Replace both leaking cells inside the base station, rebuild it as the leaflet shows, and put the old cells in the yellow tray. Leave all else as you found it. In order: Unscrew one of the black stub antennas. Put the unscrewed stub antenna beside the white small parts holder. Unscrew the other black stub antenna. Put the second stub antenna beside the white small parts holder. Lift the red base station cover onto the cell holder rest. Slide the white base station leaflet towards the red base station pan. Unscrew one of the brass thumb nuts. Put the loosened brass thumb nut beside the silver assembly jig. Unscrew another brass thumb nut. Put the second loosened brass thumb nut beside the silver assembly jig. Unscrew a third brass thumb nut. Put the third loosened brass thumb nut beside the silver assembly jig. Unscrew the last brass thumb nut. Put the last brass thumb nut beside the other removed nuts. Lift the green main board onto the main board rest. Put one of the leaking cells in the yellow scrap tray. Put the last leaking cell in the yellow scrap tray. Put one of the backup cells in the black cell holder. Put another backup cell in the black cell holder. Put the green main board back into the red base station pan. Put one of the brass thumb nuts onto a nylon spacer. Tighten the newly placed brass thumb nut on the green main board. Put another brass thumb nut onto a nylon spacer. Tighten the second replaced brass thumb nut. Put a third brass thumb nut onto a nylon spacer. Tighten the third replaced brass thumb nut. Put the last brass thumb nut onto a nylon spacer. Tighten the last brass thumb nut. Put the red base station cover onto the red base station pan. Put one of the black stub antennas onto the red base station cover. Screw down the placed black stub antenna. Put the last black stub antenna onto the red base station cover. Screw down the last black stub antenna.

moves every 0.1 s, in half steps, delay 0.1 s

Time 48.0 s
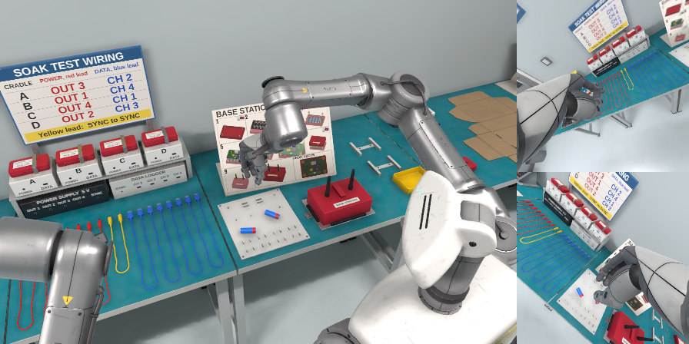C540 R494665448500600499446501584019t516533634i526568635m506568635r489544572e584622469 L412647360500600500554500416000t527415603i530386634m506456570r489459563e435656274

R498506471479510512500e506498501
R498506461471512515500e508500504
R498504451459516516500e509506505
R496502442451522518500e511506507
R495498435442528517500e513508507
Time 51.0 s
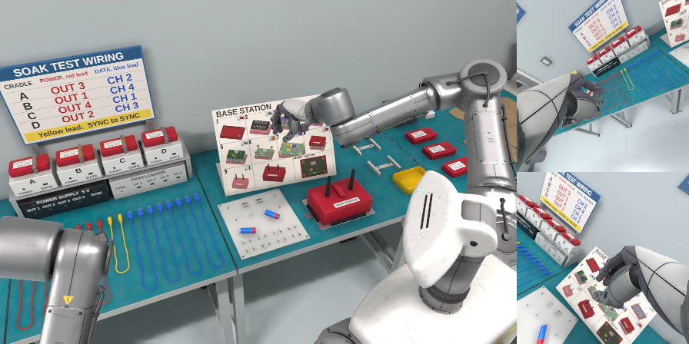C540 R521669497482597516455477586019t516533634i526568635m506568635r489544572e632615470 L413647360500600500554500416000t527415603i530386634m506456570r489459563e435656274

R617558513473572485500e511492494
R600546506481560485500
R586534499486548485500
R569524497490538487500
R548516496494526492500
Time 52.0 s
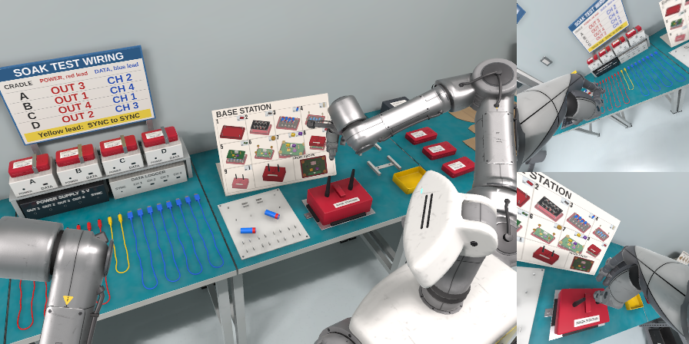C540 R552684498499600500516500599019t516533634i526568635m506568635r489544572e637615469 L413647360500600500554500416000t527415603i530386634m506456570r489459563e435656274

hold
hold
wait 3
R505522496
R505546494
R505574494e482526516
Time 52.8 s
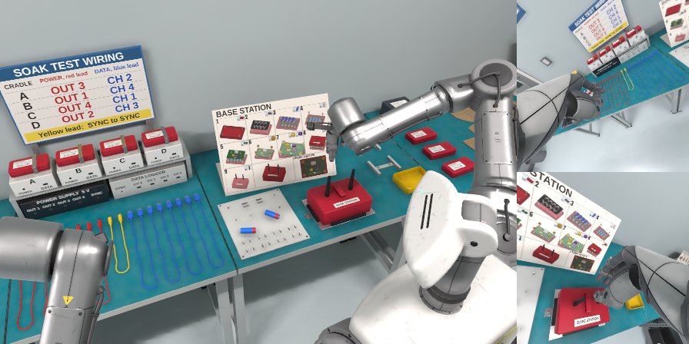C540 R552689498500600500516500599019t516533634i526568635m506568635r489544572e636617470 L413647360500600500554500416000t527415603i530386634m506456570r489459563e435656274

R502590493
R502596493500500500500
R504590495
R503582498
R504572499e482538516
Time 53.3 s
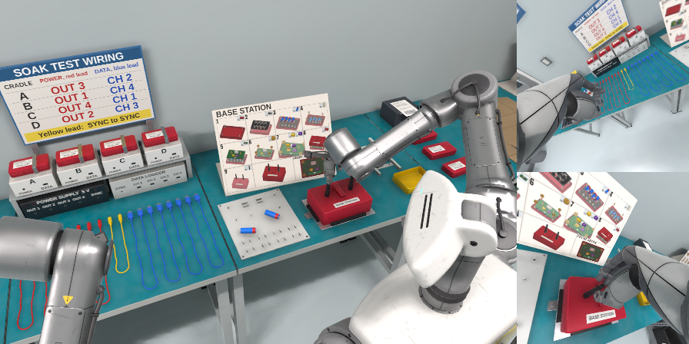C540 R552710497501600500516500599019t516533634i526568635m506568635r489544572e632625475 L412647360500600500554500416000t527415603i530386634m506456570r489459563e435656274

R503556500
R503540500
R503530498
R503524498
R503514500
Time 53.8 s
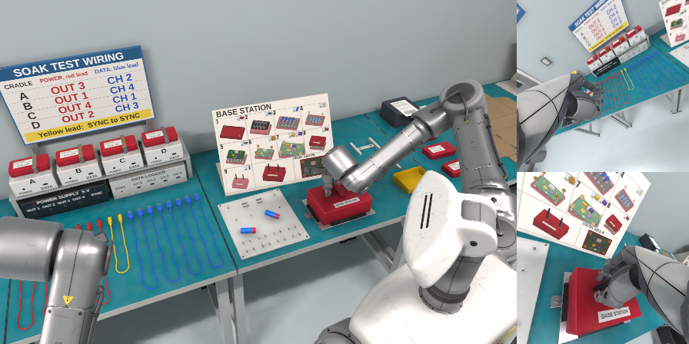C540 R552723497500600500516500599019t516533634i526568635m506568635r489544572e629633478 L413647360500600500554500416000t527415603i530386634m506456570r489459563e435656274

R503504500
hold
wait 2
Rt501503500i500497500m500497500
R502500499t501505500i500495500m500496500
Ri500495500m500496500
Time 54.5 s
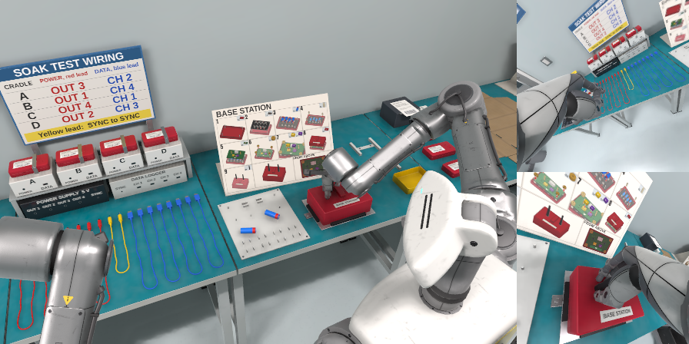C540 R552724497500600500516500599014t516535634i526566635m506566635r489544572e629634478 L413647360500600500554500416000t527415603i530386634m506456570r489459563e435656274

Rt501504500i500495500m500496500
R503498500500498500500t500499500i500495500m500496500
Ri500494500m500496500
Rt500502500i500499500m501500500
R503498498500498500500t501514496i499496498m500497498r500500498
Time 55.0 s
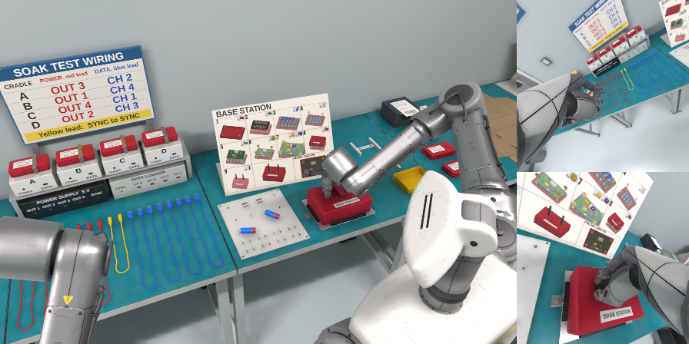C540 R552724497500600500515500599009t516535635i526560636m507561635r489544572e629634478 L413647360500600500554500416000t527415603i530386634m506456570r489459563e435656274

R503498498500486500500t503524492i498491496m499492496r500500497
R502498499500474500500t503529488i497486494m499488494r500500497
R503498500500470500500t503527488r500500497
R503498500501468502500t503527489i496486494m500487494r500500497
R503498500501468502500t502524491i496487495m500489495r500500497e531498494
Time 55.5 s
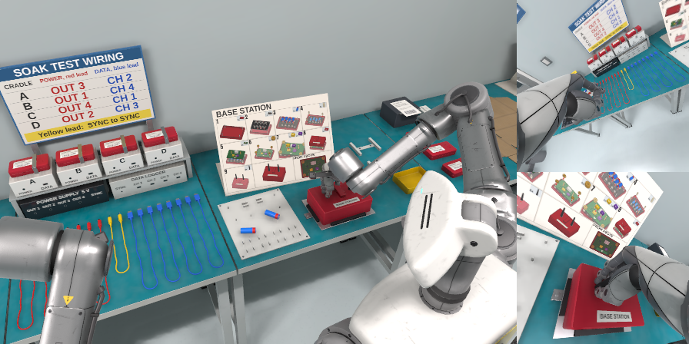C540 R553724497501600500495500600004t517540634i526560636m506560635r489544567e634635478 L413647360500600500554500416000t527415603i530386634m506456570r489459563e435656274

R503498500498468501500t503526489i496485494m499488494r500500497
R502498499498468501500t503527489r500501497
R503498500498466501500t503527488r500501497
R503498500500466500500t503527488r500501497
R503498500501470502500t502526488
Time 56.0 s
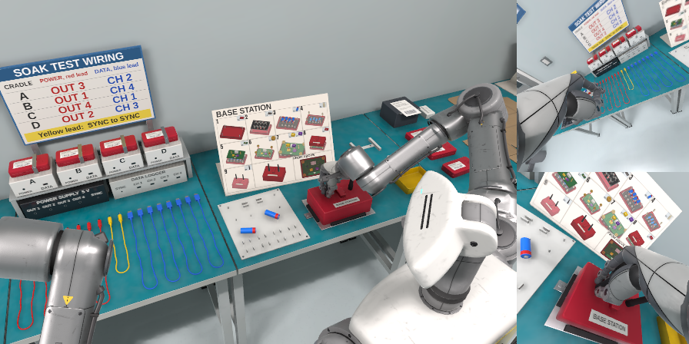C540 R553724496501600500466500594004t517540634i526561636m505559635r489545562e642635476 L413647360500600500554500416000t527415603i530386634m506456570r489459563e435656274

R503498500500480503500t502526489i496484493r500501498
Rt503526489i496485494
R501498502t503526489r500501499
R501498502500500500500t503526489i497485494
Rt503526488
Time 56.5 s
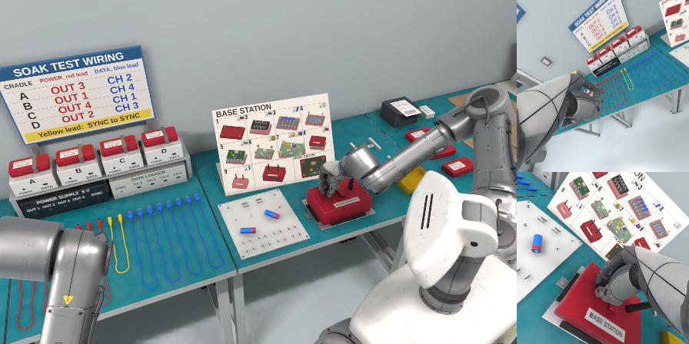C540 R553724496500600500458500591004t517540634i525561636m505559635r489546560e645635475 L413647360500600500554500416000t527415603i530386634m506456570r489459563e435656274

R501498502500498500500t503525489i497486494m501490494
R501498502500488500500t502522491i497488495m501491495
R501498502498476501500t502520493m501492496e515494493
R501498502498456501500t502518493i498489496m501493496
R501498502498436501500t502517494m501493497
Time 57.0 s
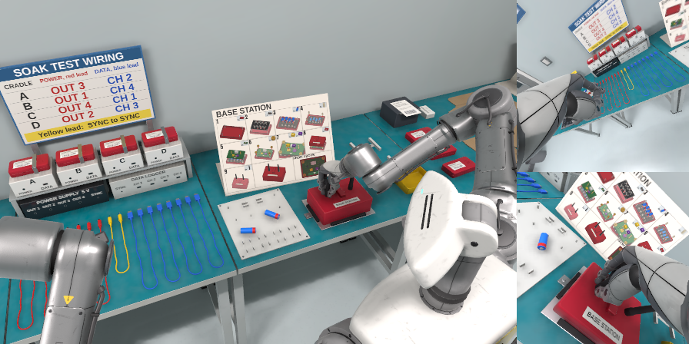C540 R553724497501600500448500585004t517540634i526561636m505559635r489546560e646635475 L413647360500600500554500416000t527415603i530386634m506456570r489459563e435656274

R503500500500414500500t502517494i498491497m501494497e528482484
R502500499498404501500t502517494i498492497
R502498499498430501500t502517494
R500498500500462503500t502516494
R502498499500480500500t502516494i498493497
